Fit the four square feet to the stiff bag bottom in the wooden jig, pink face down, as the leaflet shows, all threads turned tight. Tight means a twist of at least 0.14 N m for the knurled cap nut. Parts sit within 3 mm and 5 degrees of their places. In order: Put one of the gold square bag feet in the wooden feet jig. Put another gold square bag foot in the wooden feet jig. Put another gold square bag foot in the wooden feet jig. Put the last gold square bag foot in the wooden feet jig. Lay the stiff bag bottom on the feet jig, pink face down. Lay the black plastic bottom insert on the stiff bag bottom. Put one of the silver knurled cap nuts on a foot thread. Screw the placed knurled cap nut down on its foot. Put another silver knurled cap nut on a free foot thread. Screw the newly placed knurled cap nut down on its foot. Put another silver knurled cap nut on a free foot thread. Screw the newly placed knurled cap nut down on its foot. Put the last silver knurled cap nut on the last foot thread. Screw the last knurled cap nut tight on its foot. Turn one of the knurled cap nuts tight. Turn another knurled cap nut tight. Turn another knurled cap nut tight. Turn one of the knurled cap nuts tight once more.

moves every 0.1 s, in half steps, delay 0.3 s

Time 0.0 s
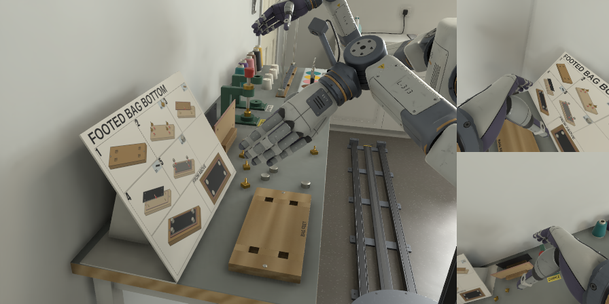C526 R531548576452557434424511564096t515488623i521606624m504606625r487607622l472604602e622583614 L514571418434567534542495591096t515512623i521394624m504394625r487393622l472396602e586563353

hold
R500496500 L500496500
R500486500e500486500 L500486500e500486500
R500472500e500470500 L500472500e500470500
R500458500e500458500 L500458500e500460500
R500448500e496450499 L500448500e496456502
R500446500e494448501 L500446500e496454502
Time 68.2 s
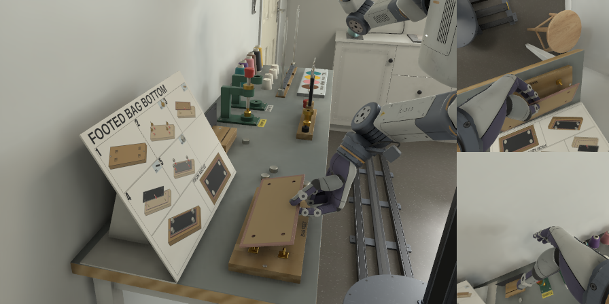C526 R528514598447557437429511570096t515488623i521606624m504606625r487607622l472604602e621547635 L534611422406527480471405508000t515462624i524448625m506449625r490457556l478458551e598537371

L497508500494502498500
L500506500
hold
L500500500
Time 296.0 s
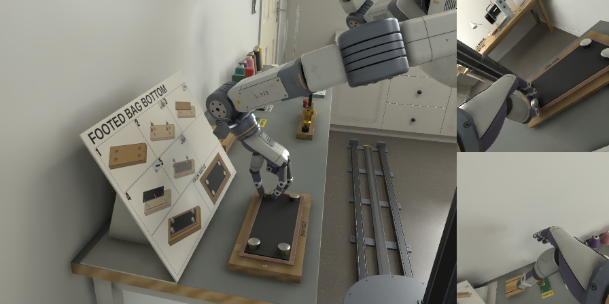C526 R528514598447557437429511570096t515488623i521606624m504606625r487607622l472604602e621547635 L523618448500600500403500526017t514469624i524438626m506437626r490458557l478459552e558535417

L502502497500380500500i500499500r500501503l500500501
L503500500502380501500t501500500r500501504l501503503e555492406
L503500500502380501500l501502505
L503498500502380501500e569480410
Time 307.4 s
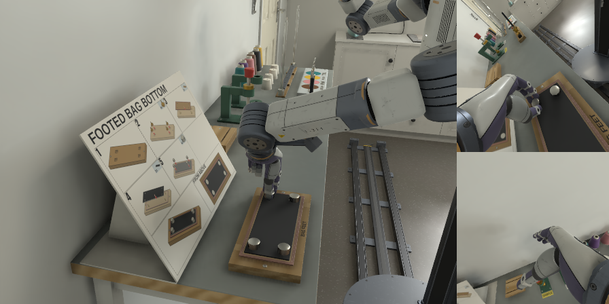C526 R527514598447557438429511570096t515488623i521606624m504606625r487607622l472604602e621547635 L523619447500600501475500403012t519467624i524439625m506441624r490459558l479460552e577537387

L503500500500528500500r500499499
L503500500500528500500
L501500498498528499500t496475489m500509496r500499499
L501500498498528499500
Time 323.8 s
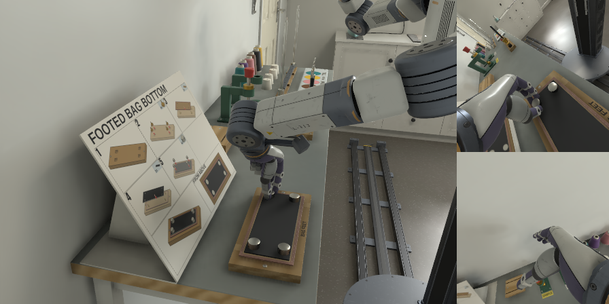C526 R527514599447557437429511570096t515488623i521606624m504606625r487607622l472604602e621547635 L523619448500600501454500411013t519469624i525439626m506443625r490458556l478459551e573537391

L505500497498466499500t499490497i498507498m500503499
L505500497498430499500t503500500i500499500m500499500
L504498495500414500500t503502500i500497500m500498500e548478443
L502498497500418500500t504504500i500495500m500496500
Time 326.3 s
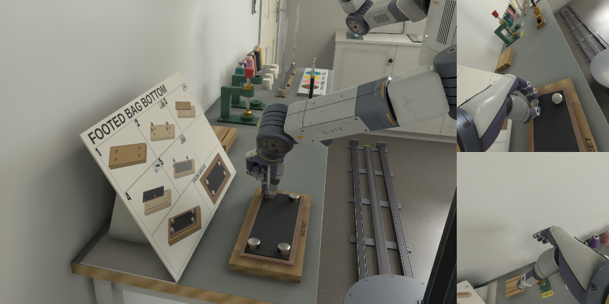C526 R528514598447557438429511570096t515488623i521606624m504606625r487607622l472604602e621547635 L524618447500600500505500400014t516467624i524439625m506438626r490460563l479461557e582534381

L502500501500530500500t499475490i499511496r500500497l500500498
L500500500500530500500t498473489i498512496m499513494l500500498
L502500501500528500500t498471487i498513495m499514493r500499497l500499498e482500519
L502500501500528500500t496471488
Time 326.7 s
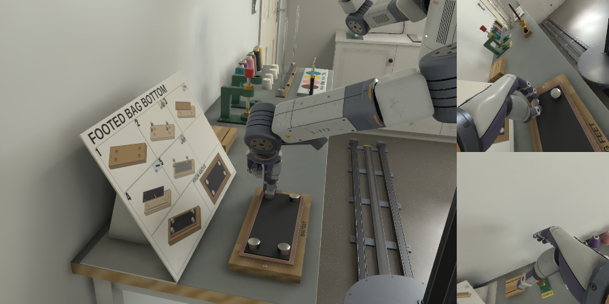C526 R527514598447557438429511570096t515488623i521606624m504606625r487607622l472604602e621547635 L523619447500600500483500401013t518467624i524439625m506440625r490460560l479460554e579536385

L502500501500530500500t495472488
L503500500498530499500
L503500500498524499500t494473489m500512494r499499499l500499499
hold
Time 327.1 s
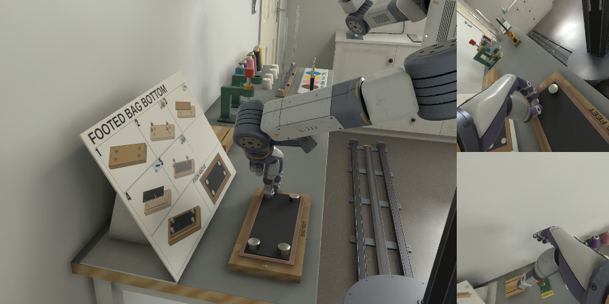C526 R527514598447557438429511570096t515488623i521606624m504606625r487607622l472604602e621547635 L523619447500600501464500407012t520467624i524439625m505441625r491459557l479459552e575537389

L503498500500504500500t492474489i497512496r499498499
hold
Lt491475490m501510495
L503498500498496499500t494481493i499509497m500508496
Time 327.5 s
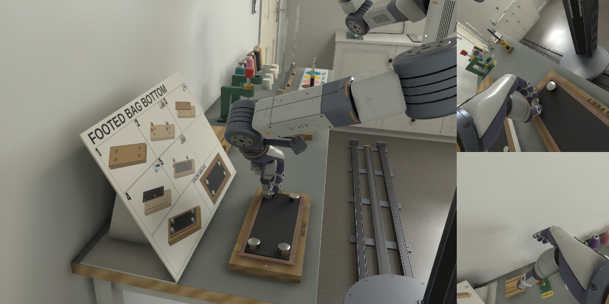C526 R527514598447557437429511570096t515488623i521606624m504606625r487607622l472604602e621547635 L523619448500600501452500412011t520466624i524438625m505441625r490458556l478458551e573538392

L503498500498466499500t497494498i500503499m500503499
L503500500500434500500t500501500i500499500m500499500r500501500e536486455
L503498500500416500500t501503500i500496500m500497500
L500498500500418500500t502504500i500494500m500495500
L499500502500444500500t499506500i500493500m501492500r500501504l500501504
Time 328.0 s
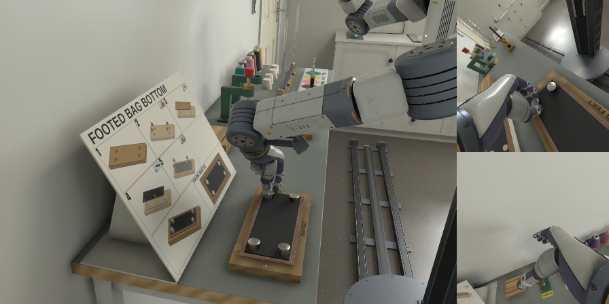C526 R527514598447557437429511570096t515488623i521606624m504606625r487607622l472604602e621547635 L523619447500600500460500408012t519467624i524438625m505441625r490457556l478458551e574538390

Lt497505500i500498501m501493500l500501503
L500500500500494500500t496502500m501496500r500501508l501502506
Lt497500500l500500503
Lm501501500l500500503
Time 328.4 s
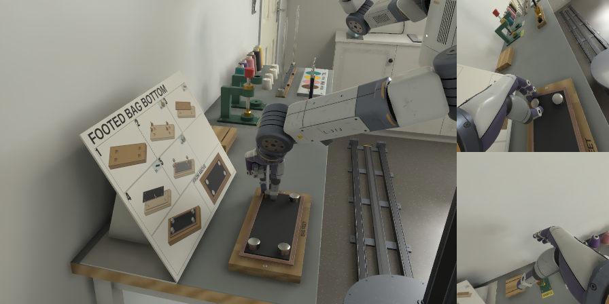C526 R528514598447557437429511570096t515488623i521606624m504606625r487607622l472604602e621547635 L523619447500600500509500400021t520471624i524434625m505437625r490458556l478458551e582534381

Lt499500500r500500502l500500502
Lt499500500r500500502
hold
Ll501500501
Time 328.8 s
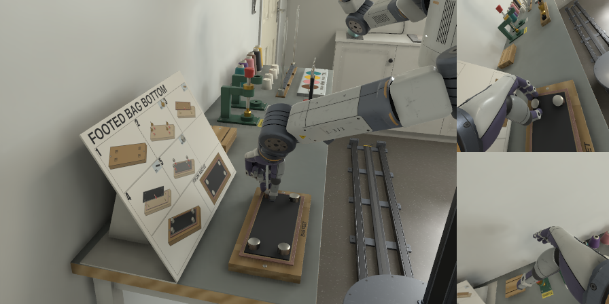C526 R527514598447557437429511570096t515488623i521606624m504606625r487607622l472604602e621547635 L523619448500600500514500401027t516474625i524433626m506432625r490460564l478460557e583534381

Lt500495500i500507499m500510500l501501501
hold
L502500501499502502500t500495500i499507500m500505500
Lt500495500i499505500
Lt500493498i499502499m499505498r500500499
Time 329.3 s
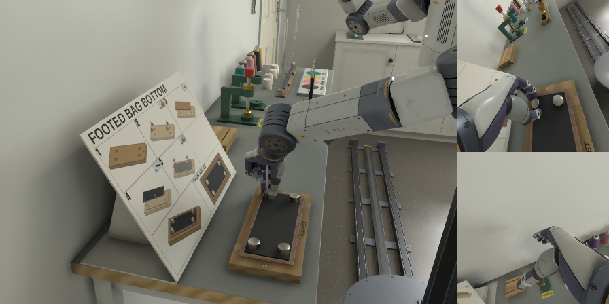C526 R528514598447557437429511570096t515488623i521606624m504606625r487607622l472604602e621547635 L523619448500600500514500401021t515472625i524436626m507437626r490460566l479461559e583534381

Lt502481494i499507497m499511496r500500497l500499498
L501500498502508501500t502478492i498509496m499512495l501500497
L500500500503518500500t502480493r500500497
L500500500501526498500t502480493i498510497m500512495r500500497l501500498
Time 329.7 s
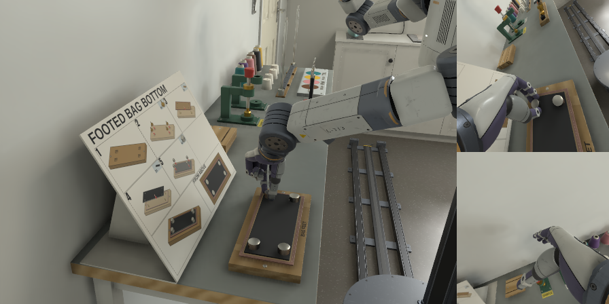C526 R528514598447557437429511570096t515488623i521606624m504606625r487607622l472604602e621547635 L524618448500600500513500401016t515470625i524439626m506439626r490460566l479461559e583534381

L500500500500528500500r500500497l500500498e482502516
L500500500500530500500t501480493r500500497l500500498
L500498500498530499500r500500497l500500498
L500500500498530499500
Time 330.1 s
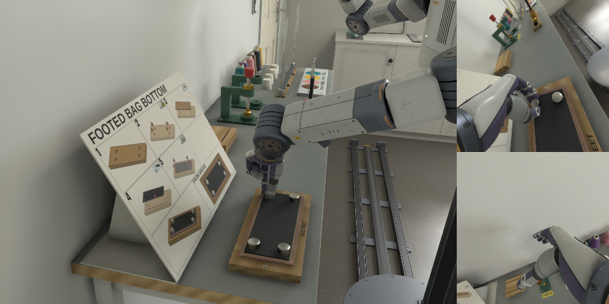C526 R527514598447557438429511570096t515488623i521606624m504606625r487607622l472604602e621547635 L523619448500600501499501400014t516468624i523439625m506440626r490460562l479461556e581536382

L501500498500528500500t498477491i498512495m499512494r500499497l500499498
L503500500500530500500t497475490i498514495m499513494
L503498500500530500500t496474490l500499498
L503498500500530500500r500499499l500499499
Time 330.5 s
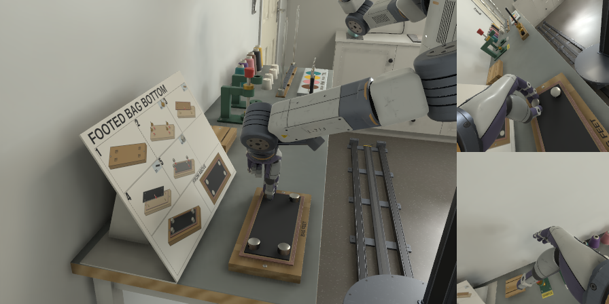C526 R527514598447557437429511570096t515488623i521606624m504606625r487607622l472604602e621547635 L523619448500600500478500402013t519468624i523439626m506441625r490460559l479461553e578536386

L502498497500530500500t495474490r500499499
L504500498498524499500t494475490m500511495l500499499e485498519
Lt493477491i498514495m500510496r499499499
Lt491478491m500508496
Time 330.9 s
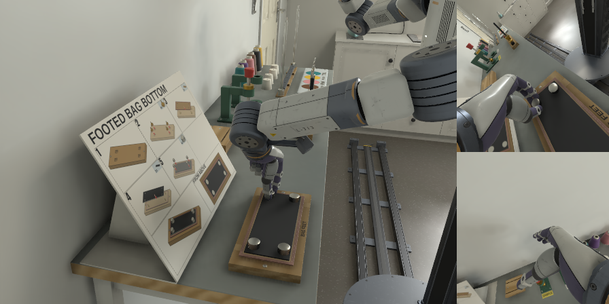C526 R527514598447557438429511570096t515488623i521606624m504606625r487607622l472604602e621547635 L523619448500600501459501409012t520468624i524439626m506442625r490459557l478459551e574538390

Lt490479492i498513495r500499499
L504500498t490480492
Lt493485495i499509497m500506497r500499500
Lt497495498i499503499m500502499r499500500
Lt501501500i500499500m500499500
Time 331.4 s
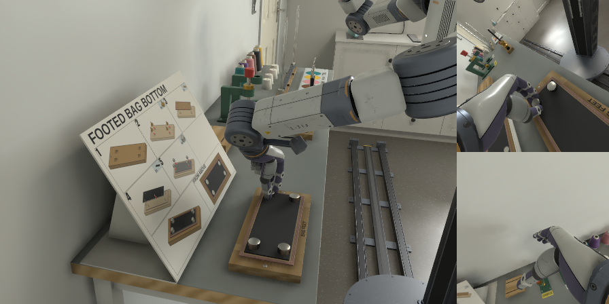C526 R527514598447557437429511570096t515488623i521606624m504606625r487607622l472604602e621547635 L523619448500600501452501412012t520468624i524439626m505443625r490458556l478458551e572538392

Lt501503500i500496500m500497500
Lt501505500i500495500m500495500
Lt497507500i500493500m501489500r501502504l501502502
Lt496504500i499496500m501489500r501501504l501502505
Lt496501500m502494500r500502507
Lt497499500i500501500m501499500r500501505
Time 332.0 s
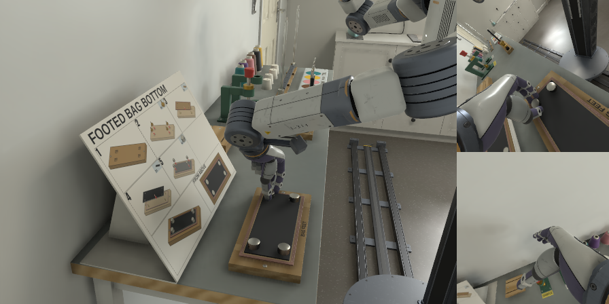C526 R527514598447557437429511570096t515488623i521606624m504606625r487607622l472604602e621547635 L523619448500600500451501413019t521471624i524435625m505440625r489458556l478458551e572538392

Li500501500m501502500r500501504l500500504
L500498500l500500504
L501488498t499500500m500501500r500500502
L504476498499494502500r500500502
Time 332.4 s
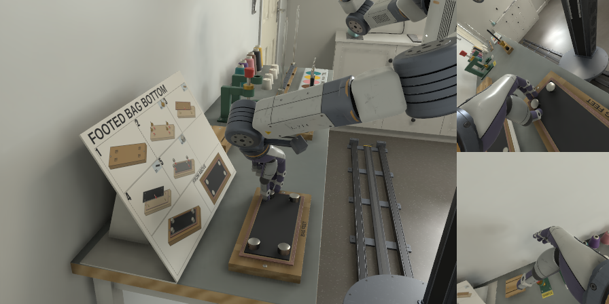C526 R527514598447557437429511570096t515488623i521606624m504606625r487607622l472604602e621547635 L524619448500600500451500413029t516475624i524431625m506431625r490460563l479461555e572538392

L518476497499476502500
L535482492500454500500
L548492487500432500500e573474425
L555502485502420501500e583474425
